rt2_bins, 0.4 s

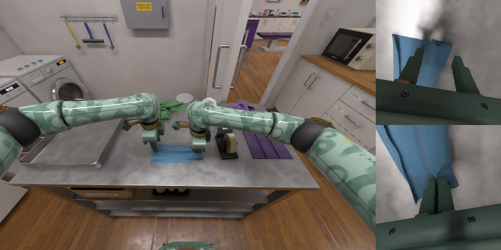R 472 -38 17, 4 1 -100, 100 0 4, 3. L 490 136 30, 0 0 -100, 100 0 0, 46. Base. Head 0 45. Camera 163 0 477, 71 0 -71, 0 -100 0

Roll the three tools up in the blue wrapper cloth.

0 128 128 128 128 128 128 244 129 128 120 128 128 130 156 128 128 128 128 128
